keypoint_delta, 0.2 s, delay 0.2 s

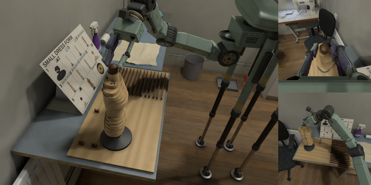R -63 366 572, -35 55 -76, -91 0 42, 38. Base. Camera 756, 3 65 76, 100 -4 0

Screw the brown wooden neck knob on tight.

R454500509590499506579499457
